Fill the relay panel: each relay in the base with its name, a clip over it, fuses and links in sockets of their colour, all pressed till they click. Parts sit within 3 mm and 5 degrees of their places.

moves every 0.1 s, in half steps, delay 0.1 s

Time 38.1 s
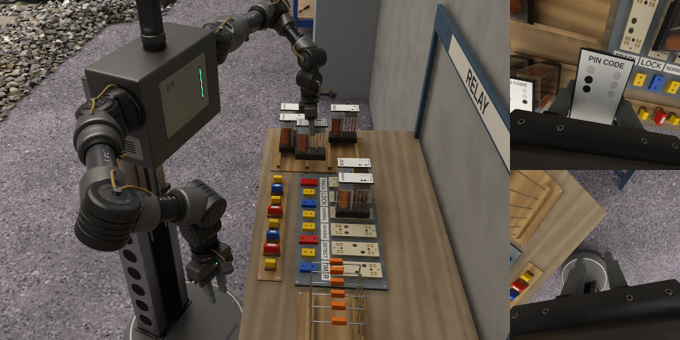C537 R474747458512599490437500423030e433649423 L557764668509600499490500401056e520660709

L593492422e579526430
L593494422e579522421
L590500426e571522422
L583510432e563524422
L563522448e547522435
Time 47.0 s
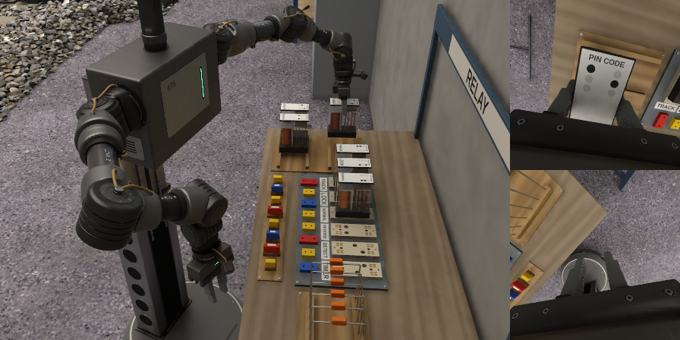C537 R474747458512599490437500423030e433649423 L591767714510600500490501401056e531666700

L438488392
L436494393
L431494396
L424494399
L420494400
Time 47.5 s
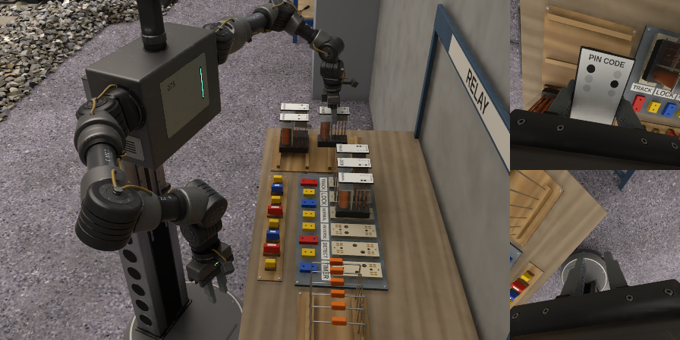C537 R474747458512599490437500423030e433649423 L576764689510599500490501401056e522660708

L417494404
L417494404498500502500
L428494402
L440496392
L454496385e558528453
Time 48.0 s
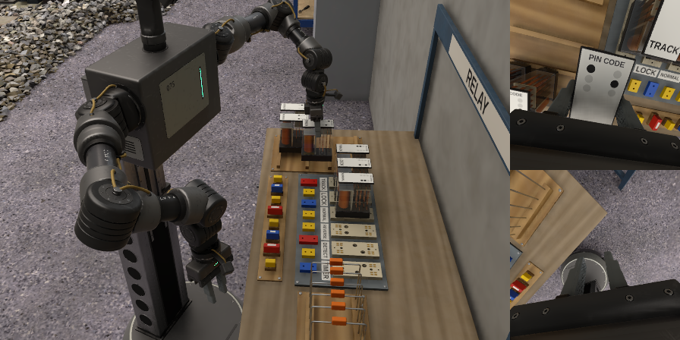C537 R474747458512599490437500423030e433649423 L557763665510599499490500400056e522661708

L463494381e570532436
L472492379e577534421
L476494378e580536407
L482494379e578532397
L484494380e577524386
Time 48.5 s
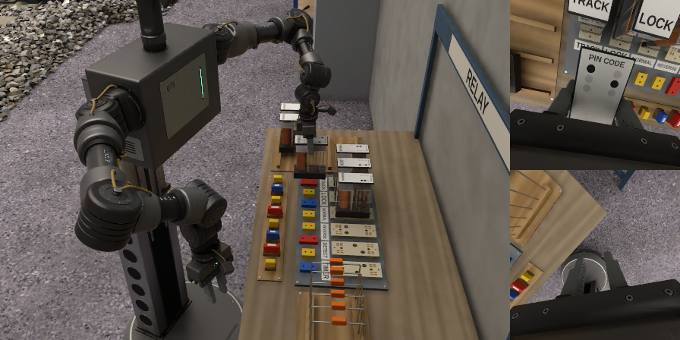C537 R474747458512599490437500423030e433649423 L549764636510600499490500400056e539669692

L487494376e576510371
L489494377e571490354
L493494377e562478352
L497492376e549474353
L503492378e532486364
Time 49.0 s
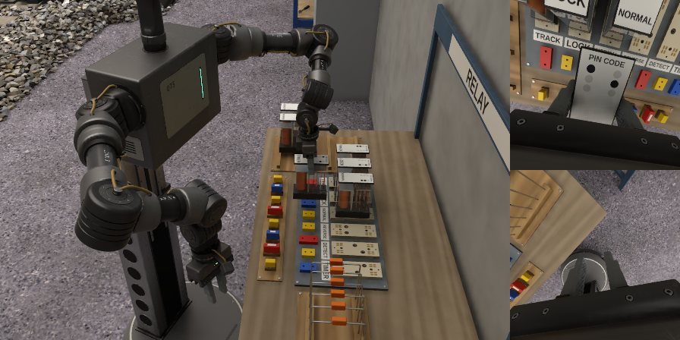C537 R474747458512599490437500423030e433649423 L547764607510600499490500400056e557671660

L511492379e520492375
L520492382e511496388
L534492385e503496396
L544492387e499494405
L551492390e494494408
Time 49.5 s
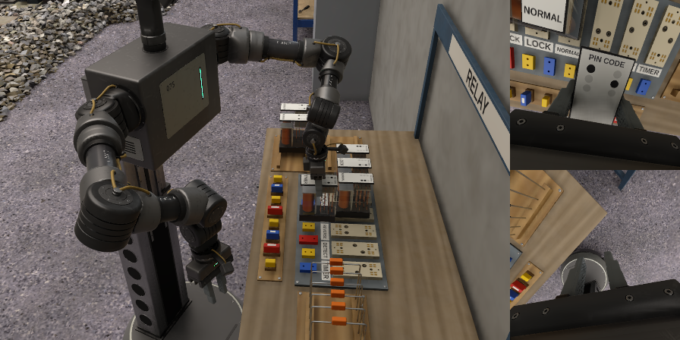C537 R474747458512599490437500423030e433649423 L550764580509600499490500400056e563670629

L555492391e488496405
L558492394e484496406
L560492397e479496403
L562494397e472498397
L559500400e463504398
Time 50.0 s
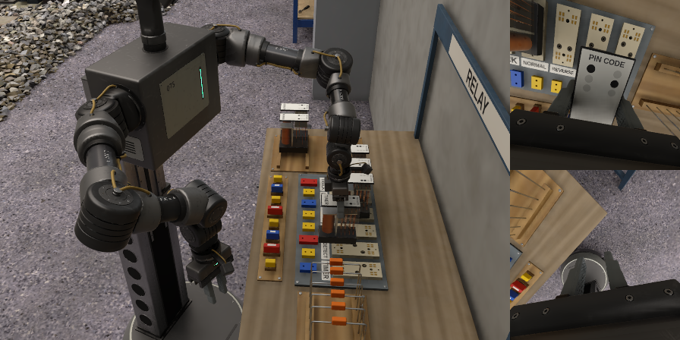C537 R474747458512599490437500423030e433649423 L566764551509600499490500400056e560669606

L555508410e455512398
L541522433e454522412
L525532462e464526441
L509530488e478524470
Le492512488
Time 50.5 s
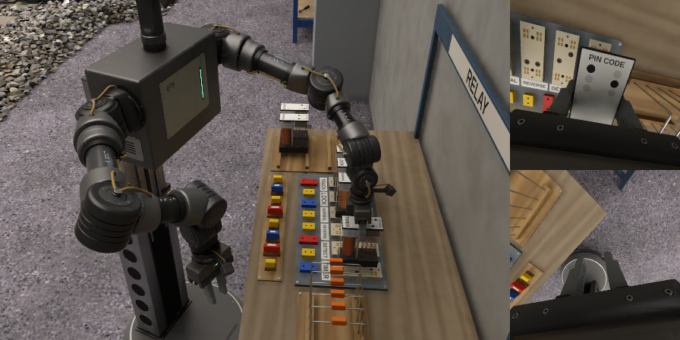C537 R474747458512599490437500423030e433649423 L577769531509600499490500400056e550673583

hold
hold
hold
hold
hold
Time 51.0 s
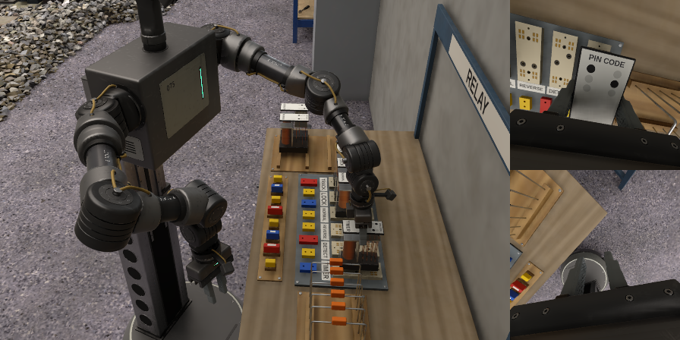C537 R474747458512599490437500423030e433649423 L578771531510600499490500400056e548675582

hold
L497492503
hold
hold
hold
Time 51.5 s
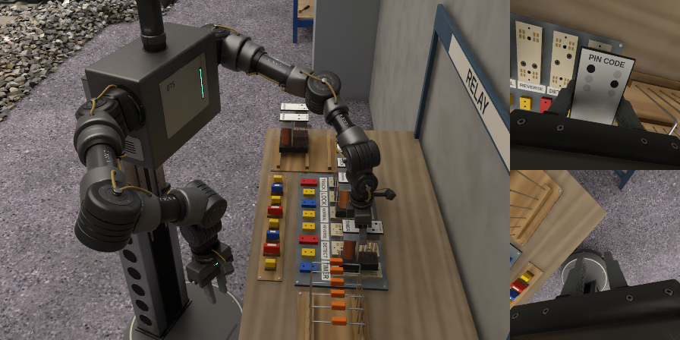C537 R474747458512599490437500423030e433649423 L578771531510600499490500400056e549675582

L500504500
L500516498
L498526500
L498528500
L498534502
L500534500
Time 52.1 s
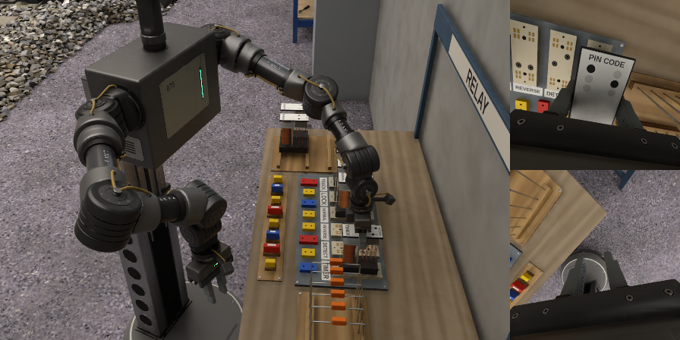C537 R474747458512599490437500423030e433649423 L578777531510600499490500401056e546679580

L500536502
hold
L500526502
L500512502
L500500502
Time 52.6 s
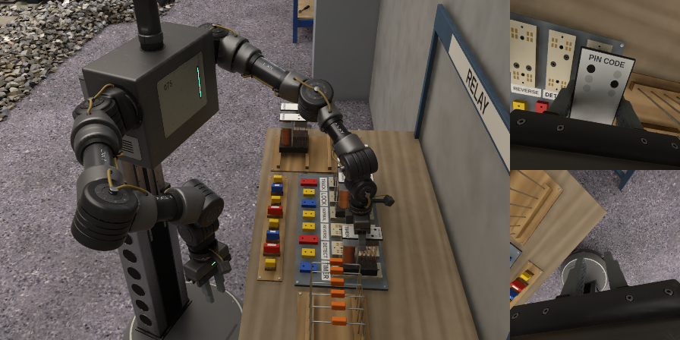C537 R473747458512599490437500423030e433649423 L578777531511599499490500400056e545680579

L500492502
L500490502
hold
hold
hold
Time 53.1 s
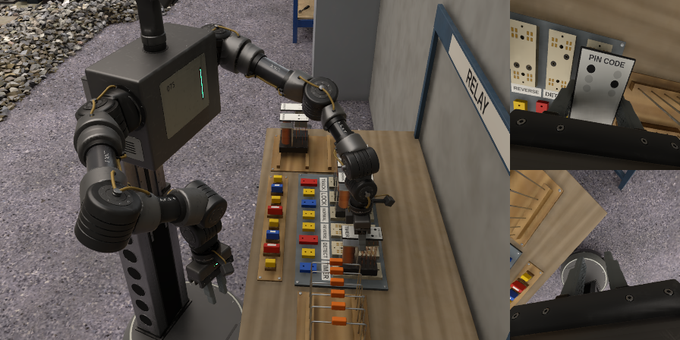C537 R474747458512599490437500423030e433649423 L578777531510600499490500400056e546679580

hold
hold
L502496502500500500515
hold
hold
hold
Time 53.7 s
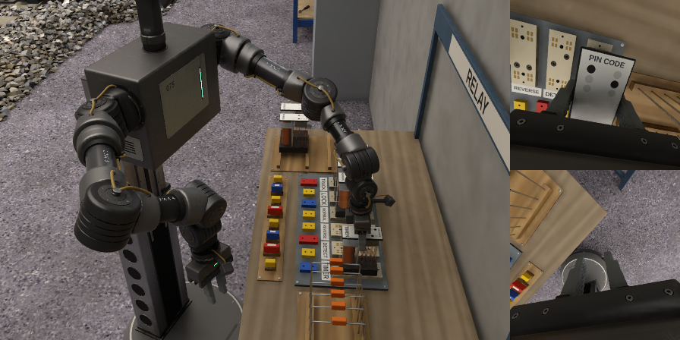C537 R474747458512599490437500423030e433649423 L578777531510599499490500400066e546679580

L498498500
L498474500
L498448502
L498432508
L495438521
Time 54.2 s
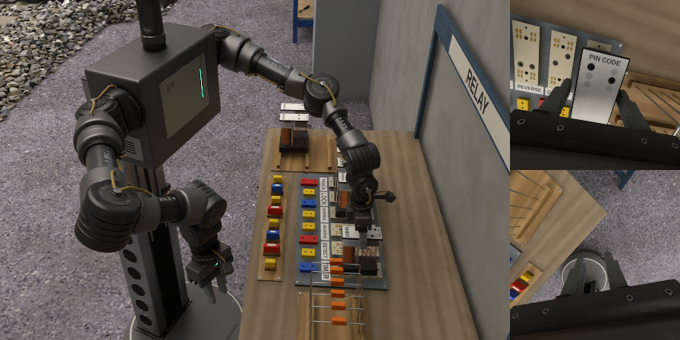C537 R474747458512599490437500423030e433649423 L578772531510600499490500400071e548676582

L490458553
L483482586e550476599
L479496612
L475498623
L474498625
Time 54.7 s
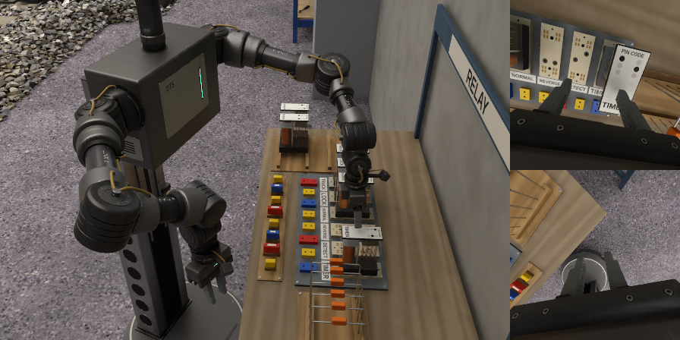C537 R474747458512599490437500423030e433649423 L575763545510599499490500400071e558668600

L473500623
L473500623
L472502625
L474500625
L474500625e492490619
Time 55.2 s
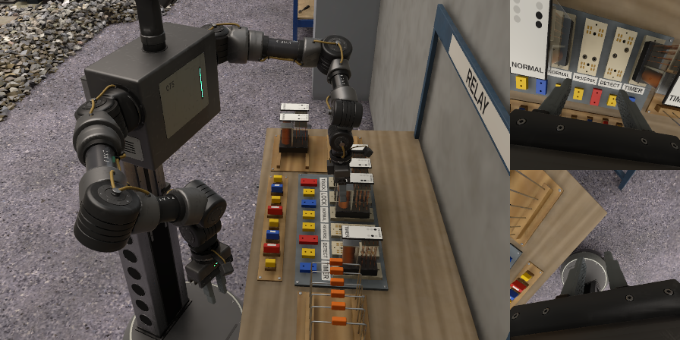C537 R474747458512599490437500423030e433649423 L568762576510599499490500400071e563667631

L475500623e485490615
L473500623e476492618
L473500621e467494620
L475500621e459492620
L475502623e448494622
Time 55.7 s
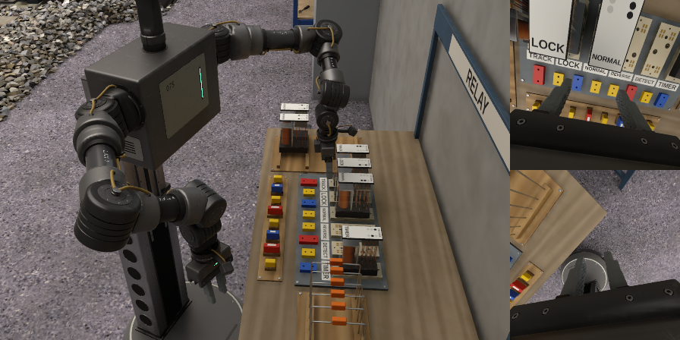C537 R474747458512599490437500423030e433649423 L561762606510599499490500400071e558666661

L475500623e439492619
L473500623e431486618
L475500623
L475500621
L473502623
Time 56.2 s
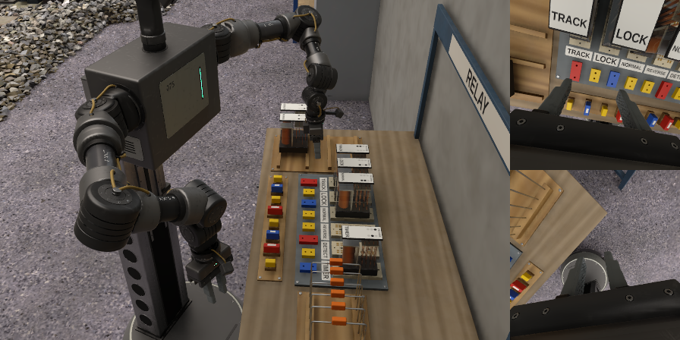C537 R474747458512599490437500423030e433649423 L554762636510600499490500400071e542663689

L473500621
L475500623
L475500623
L475502621
L475502623e394482554
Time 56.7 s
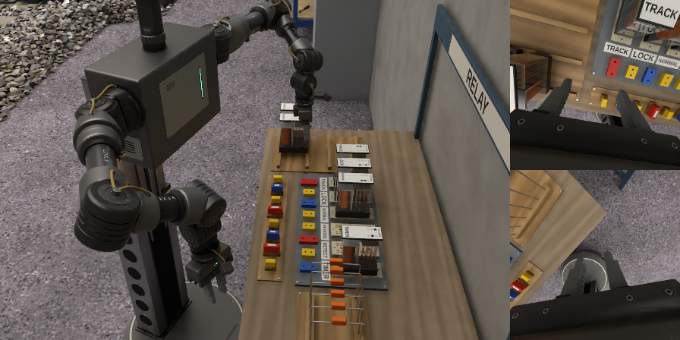C537 R474747458512599490437500423030e433649423 L548763666510600499490500400071e517659711

L475502621
L475502620
L478504610
L482504590
L486504562
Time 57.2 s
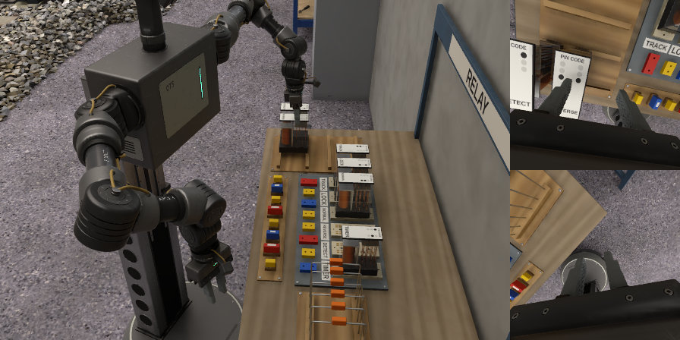C537 R474747458512599490437500423030e433649423 L541763695510600499490500400071e494655721

L493502533
hold
hold
hold
hold
hold
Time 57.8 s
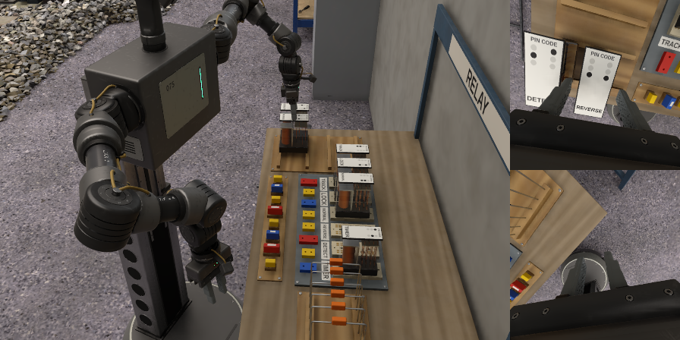C537 R474747458512599490437500423030e433649423 L539764704510600499490500400071e490653722

L500502498
hold
hold
hold
L500528500
Re500500500 L500556500e530520492
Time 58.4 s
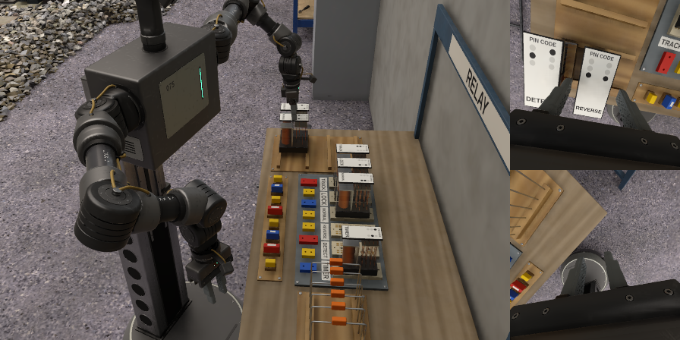C537 R474747458512599490437500423030e433649423 L539764703510600499490500400071e490653722

L502568500e542522487
L502558500500500498500e542514487
L500536500
L498514500
hold
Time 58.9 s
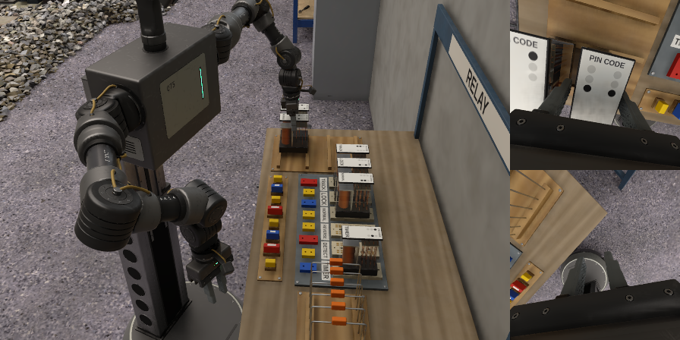C537 R474747458512599490437500423030e433649423 L539777704510599499490500400071e499657719

hold
hold
L500500500500500500474
hold
L500500500
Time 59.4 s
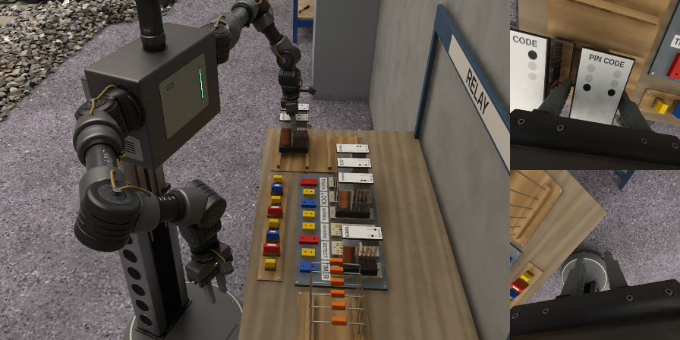C537 R474747458512599490437500423030e433649423 L539777703510599499490500400068e499657719

hold
hold
hold
L500486500
L500462498
L500440484
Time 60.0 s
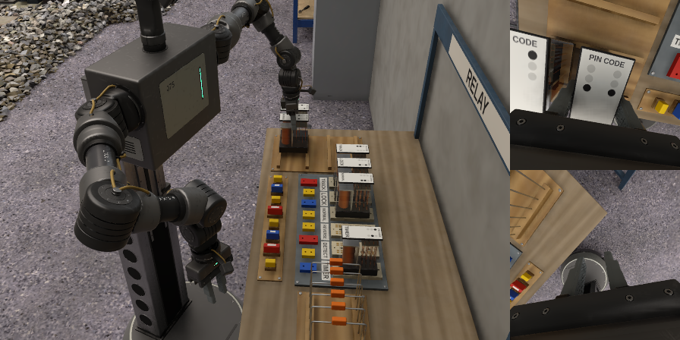C537 R474747458512599490437500423030e433649423 L539777703510599499490500400056e499657719

L499432461
L497436430
L499454403
L501474385
L500490379
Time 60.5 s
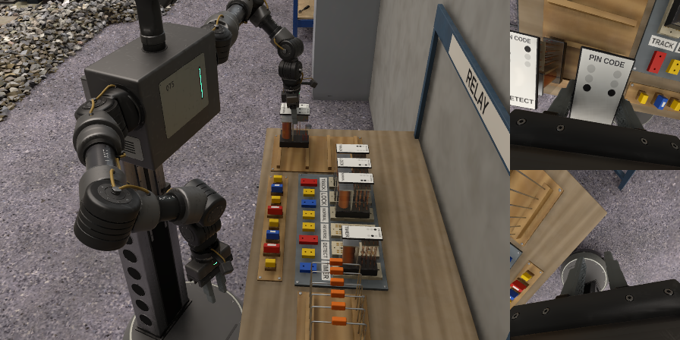C537 R474747458512599490437500423030e433649423 L539765695510599500490501400056e495654721

L500494379
L498496379
L496494378
L496494378
L498492379e608526422
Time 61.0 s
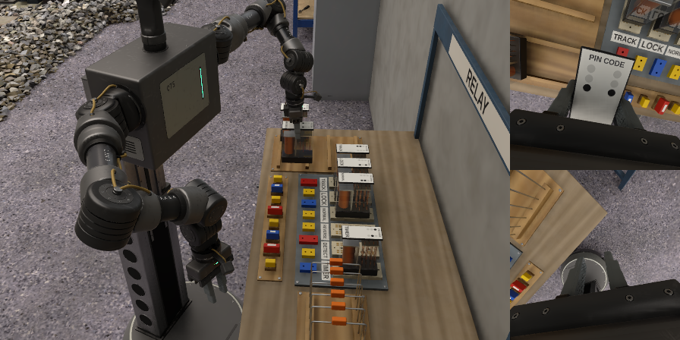C537 R474747458512599490437500423030e433649423 L540764663510599500490501400056e516659711

L498494379e612522404
L500494379e611518389
L498494381498500502500
L500494379
L500492379
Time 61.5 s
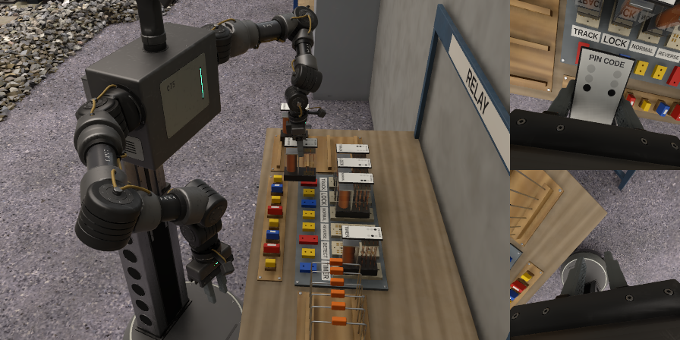C537 R474747458512599490437500423030e433649423 L540764634510599499490500400056e543666687

L504494380
L504492380e554504358
L510492381e543502364
L514492382e531498372
L525494389e517496387
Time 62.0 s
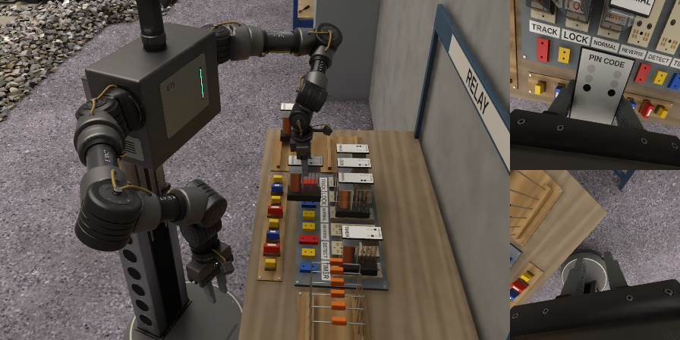C537 R474747458512599490437500423030e433649423 L542764604510600499490500400056e560669654

L540492392e511490404
L563494412e505494431
L587492433498500498500e503492460
L607492454e502488474
L613496472e502488484
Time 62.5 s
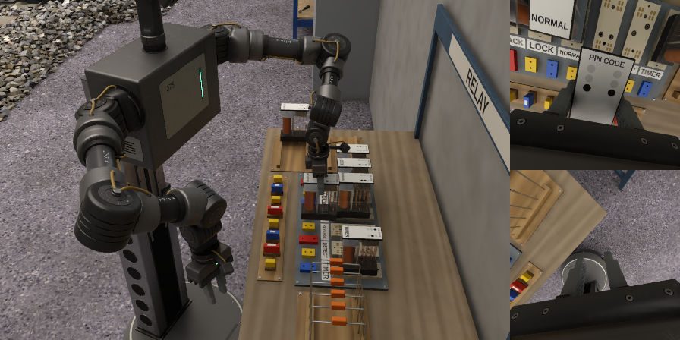C537 R474747458512599490437500423030e433649423 L555764581509600499490500400056e563668634

L611502482e502492484
L601510488e500500482
L577520493e499512477
L546530498e498520483
L516528502e497522485
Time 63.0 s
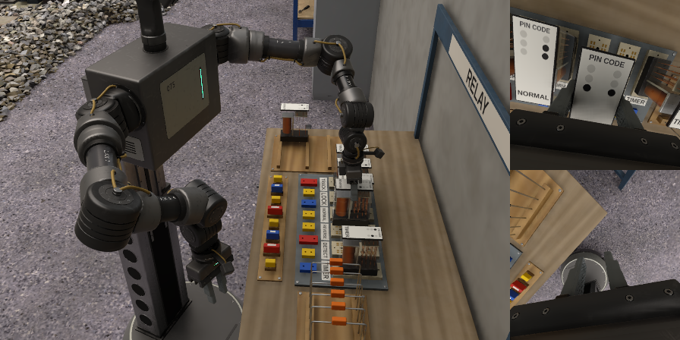C537 R474747458512599490437500423030e433649423 L578766576510600499490500400056e563668629

L503514505e499512496
Le500500498
hold
hold
hold
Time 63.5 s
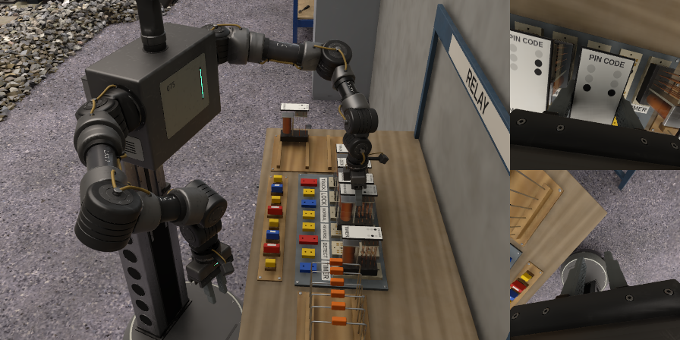C537 R474747458512599490437500423030e433649423 L583772576510599499490500400056e562671627

hold
hold
L496492501500500500500
hold
hold
hold
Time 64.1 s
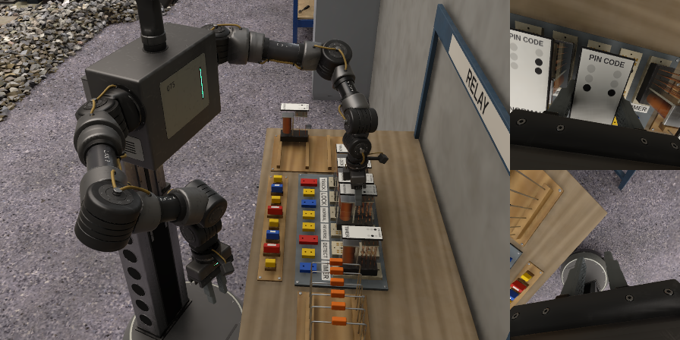C537 R474747458512599490437500423030e433649423 L582771576510599499490500400056e562671628

L500504500
L500514500
L498526502
L498528500
L498532502
L498534500
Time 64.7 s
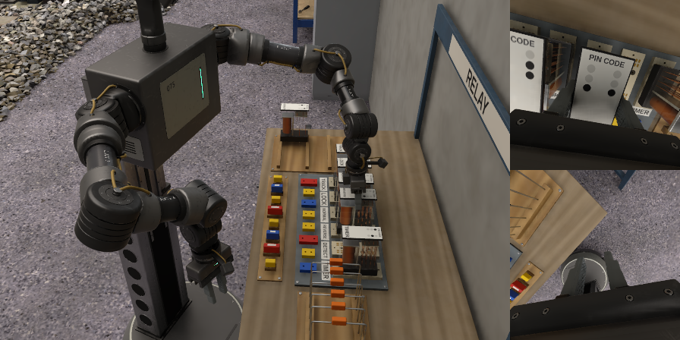C537 R474747458512599490437500423030e433649423 L582777576510599499490500400056e562674626

L500540502
hold
L500526502
L500512502
L500502502
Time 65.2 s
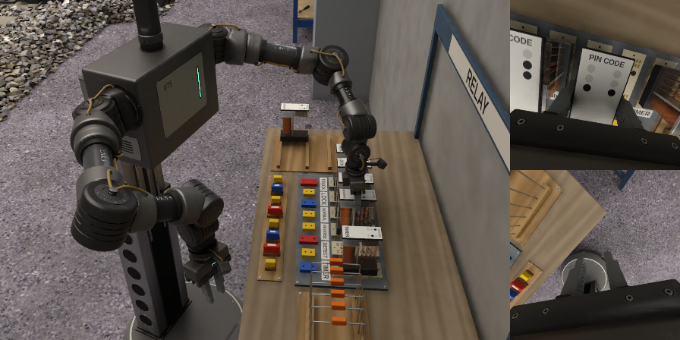C537 R473747458512599490437500423030e433649423 L582777576511599499490500400056e562675625

L500494502
L500492502
hold
hold
L500496502500500502515
hold
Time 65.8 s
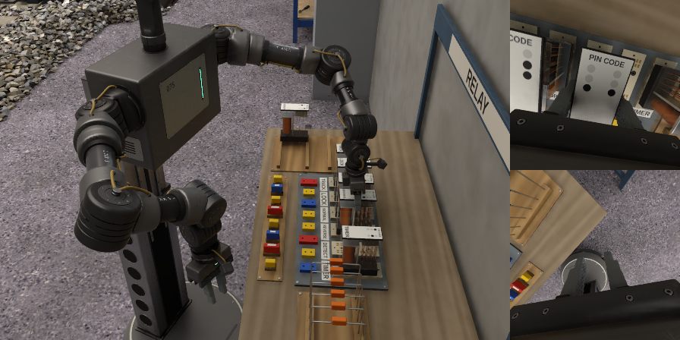C537 R474747458512599490437500423030e433649423 L582777576511599499490500400056e562675626

hold
L498500502
L498488500
L500464500
L500442502e508458510
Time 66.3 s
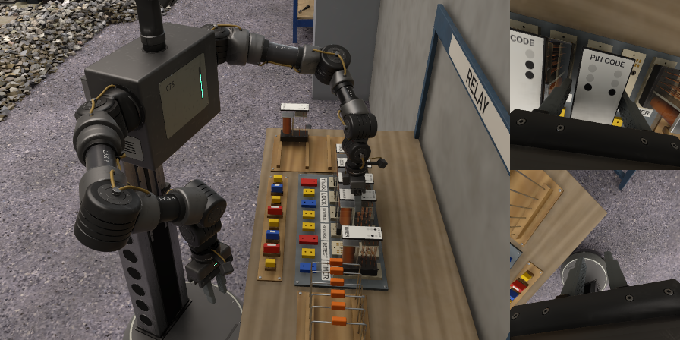C537 R474747458512599490437500423030e433649423 L582776576510599499490500400071e562674627

L496434507
L492444529
L485468560
L478490591
L472498606
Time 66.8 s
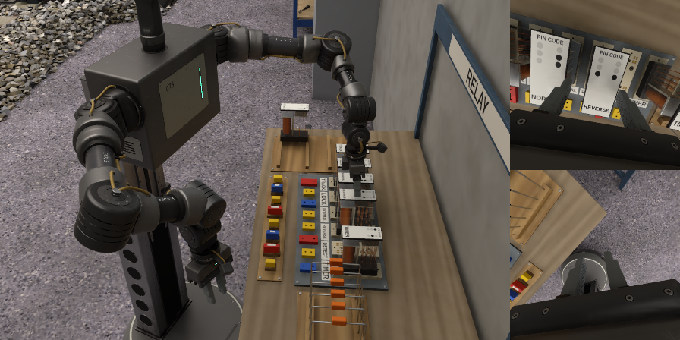C537 R474747458512599490437500423030e433649423 L581763581511599499490500400071e563665635

L470500614
L470500616
L468500614
L468498614e462490606
L470500614e456486605
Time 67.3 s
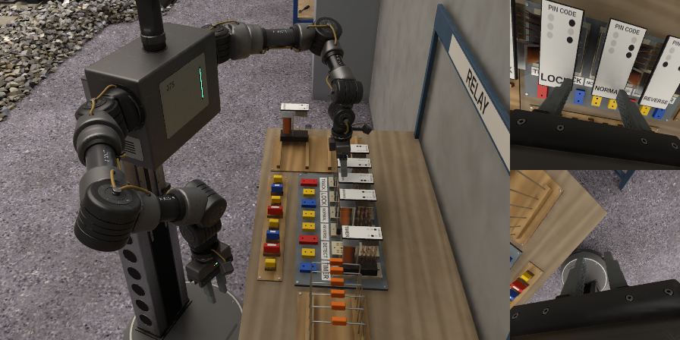C537 R474747458512599490437500423030e433649423 L573763608511599499490500400071e558664662

L470500616
L470500616
L470498614
L470500616
L470500614
